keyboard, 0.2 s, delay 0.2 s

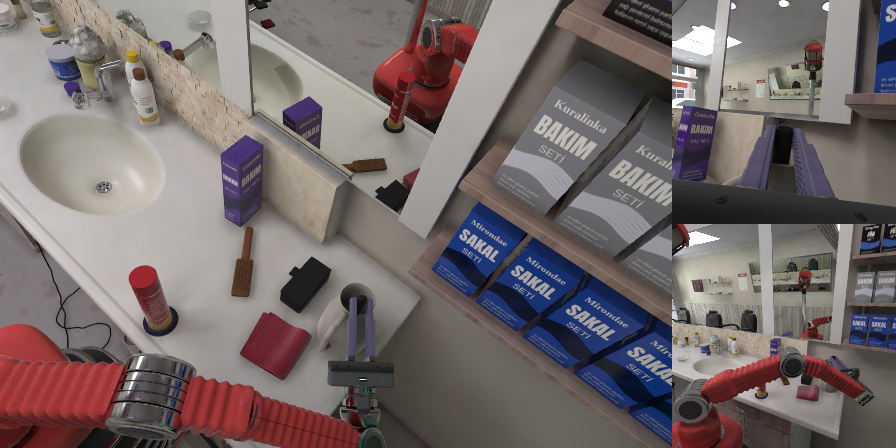R 188 784 404, -2 -32 95, 100 0 2, 23. Camera 1853, 13 78 61, 99 -17 0

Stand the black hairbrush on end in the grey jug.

> x23
